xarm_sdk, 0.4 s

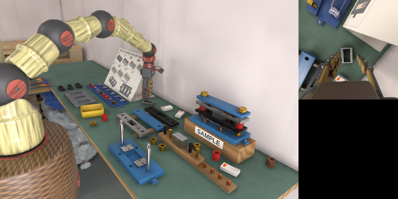R 631 544 60, 0 0 -100, 61 79 0, 62. Base. Camera 248 -696 570, 28 88 -38, 96 -29 2
arm.set_servo_cartesian([631.0, 544.3, 59.5, -179.9, 0.1, 142.1])
arm.set_gripper_position(402)
base.move(0.0, 0.0, 0.0)

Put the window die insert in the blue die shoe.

arm.set_servo_cartesian([629.8, 539.6, 45.2, -180.0, 0.1, 142.1])
base.move(0.1, 0.0, 0.0)
